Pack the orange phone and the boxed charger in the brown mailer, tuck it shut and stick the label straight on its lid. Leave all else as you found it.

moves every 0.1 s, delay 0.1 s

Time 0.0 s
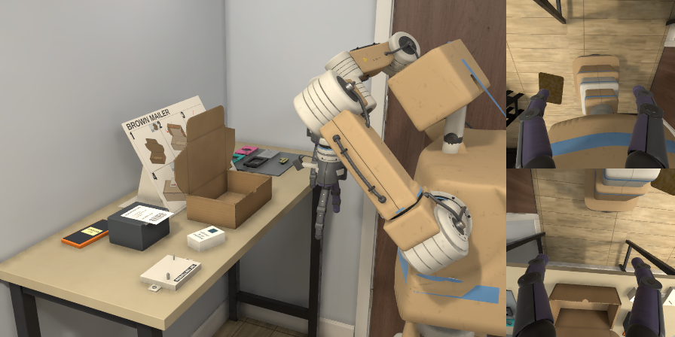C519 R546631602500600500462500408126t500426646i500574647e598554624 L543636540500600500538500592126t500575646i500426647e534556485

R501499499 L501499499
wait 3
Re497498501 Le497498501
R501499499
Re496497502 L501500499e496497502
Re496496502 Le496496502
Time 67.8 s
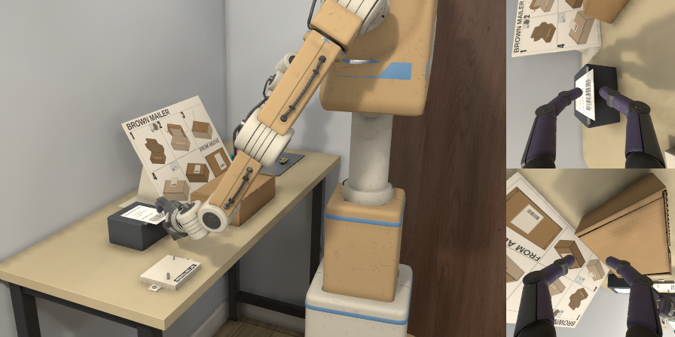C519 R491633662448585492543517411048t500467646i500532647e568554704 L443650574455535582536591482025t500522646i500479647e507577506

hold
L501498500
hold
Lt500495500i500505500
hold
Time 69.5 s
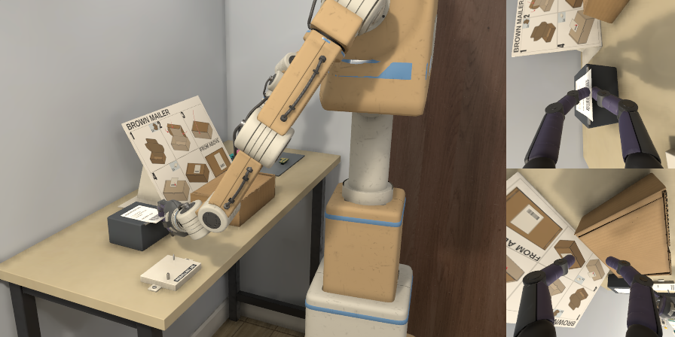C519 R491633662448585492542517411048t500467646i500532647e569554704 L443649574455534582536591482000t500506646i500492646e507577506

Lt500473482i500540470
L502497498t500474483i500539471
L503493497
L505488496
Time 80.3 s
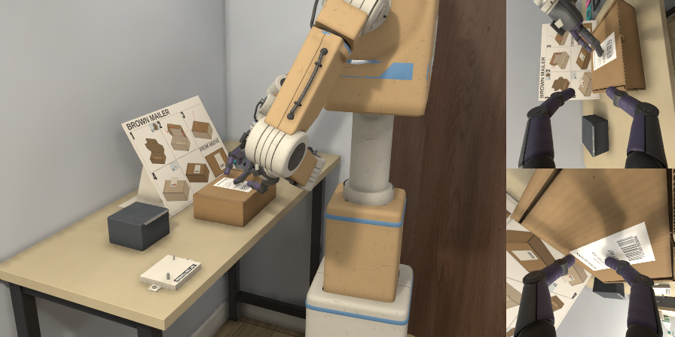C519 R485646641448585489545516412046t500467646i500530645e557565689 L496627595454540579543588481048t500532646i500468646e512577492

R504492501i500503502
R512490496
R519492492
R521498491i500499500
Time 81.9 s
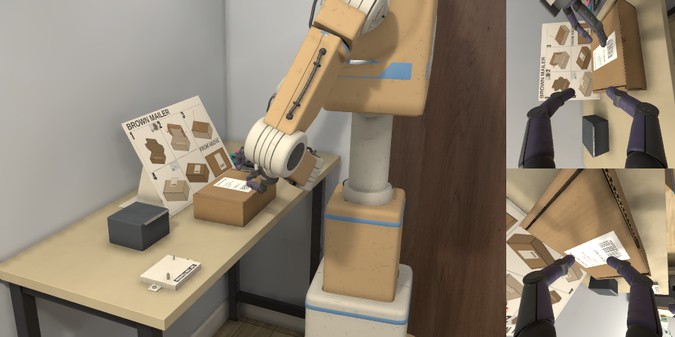C519 R494639640448585490545517412049t500467646i500533648e563564694 L495627596454540579543588481048t500532646i500468646e512577492

R525469541
R526470544
R523474537
R513486519
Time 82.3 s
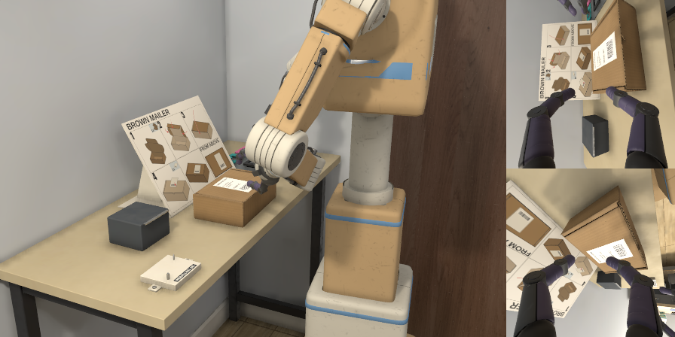C519 R504626656448585490545517412048t500467646i500532647e575552708 L496627596454540579543588481048t500532646i500468646e512577492

R504495504
hold
hold
hold
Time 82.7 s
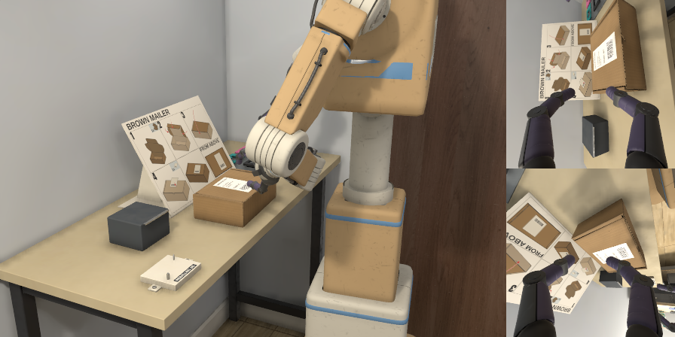C519 R508623661448585490545517412048t500467646i500532647e579548711 L495627596454540579543588481048t500532646i500468646e512577492

hold
R502499500 L503499499
L504499499
L503498498
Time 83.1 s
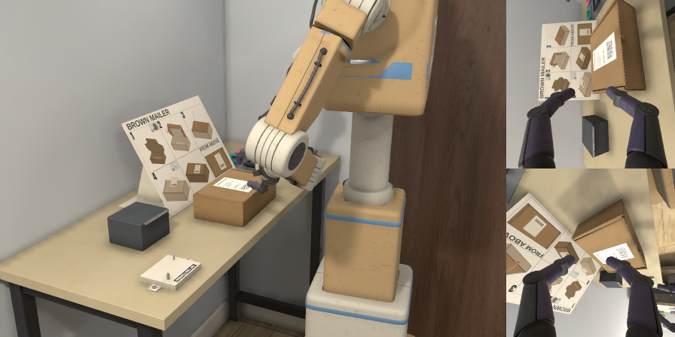C519 R508623661448585490545517412048t500467646i500532647e579548711 L496627596454540579543588480048t500532646i500468646e513577492

hold
L501499499
hold
hold
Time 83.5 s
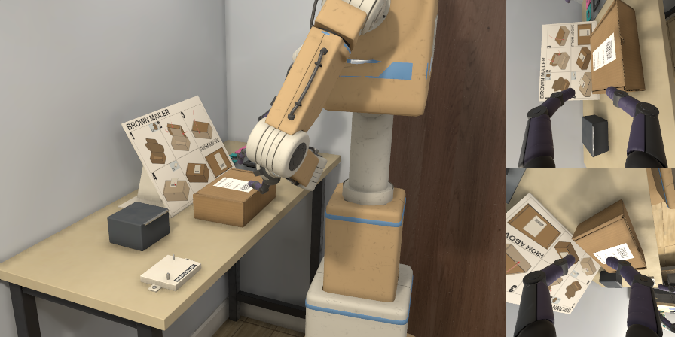C519 R508623661448585490545517412048t500467646i500532647e580548711 L496627596454540579543588481048t500532646i500468646e513577492

hold
hold
hold
hold
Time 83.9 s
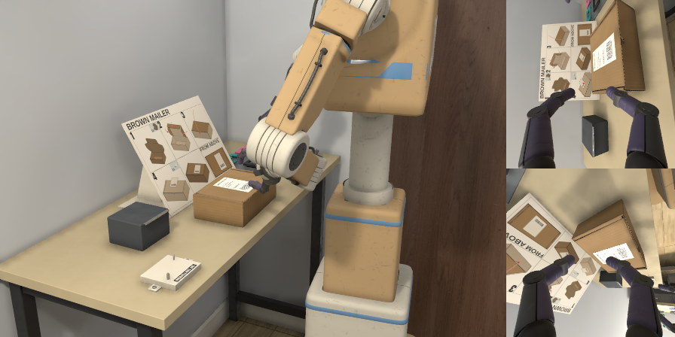C519 R508623661448585490545517412048t500467646i500532647e580548711 L496627596454540579543588481048t500532646i500468646e513577492

hold
hold
hold
hold
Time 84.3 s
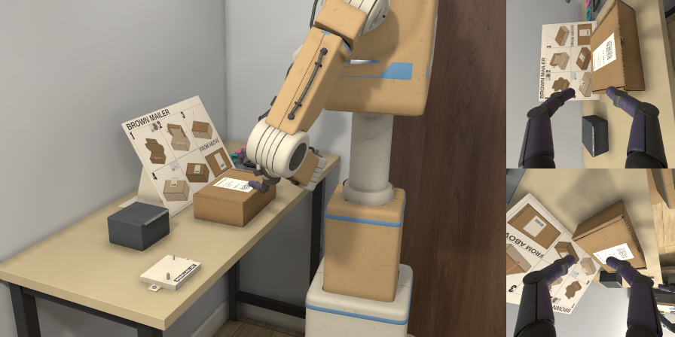C519 R508623661448585490545517412048t500467646i500532647e580548711 L496627596454540579543588481048t500532646i500468646e513577492

done
